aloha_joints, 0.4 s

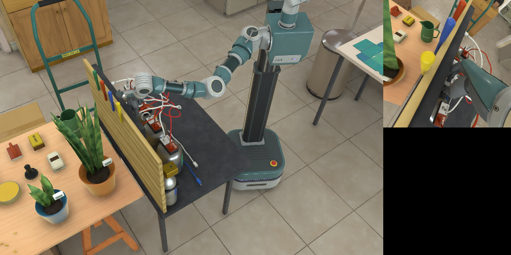R joints 74 36 57 54 -73 -101 71, 365 -728 1081, 27 1 -96, -86 -45 -25, 10, tips 15 34 124, 26 59 126, 7 60 124, -10 43 56, -22 42 51. Torso joints 736. Base. Camera 1500 -565 2334, -64 5 -77, 7 100 1
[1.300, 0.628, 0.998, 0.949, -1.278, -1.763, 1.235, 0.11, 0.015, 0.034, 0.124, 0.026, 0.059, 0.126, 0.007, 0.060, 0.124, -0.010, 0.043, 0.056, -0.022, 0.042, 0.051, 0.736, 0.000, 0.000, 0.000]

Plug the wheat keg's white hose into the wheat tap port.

[1.298, 0.629, 0.999, 0.956, -1.274, -1.759, 1.224, 0.12, 0.015, 0.033, 0.125, 0.026, 0.060, 0.126, 0.007, 0.061, 0.124, -0.011, 0.042, 0.056, -0.021, 0.041, 0.051, 0.736, 0.000, 0.000, 0.000]
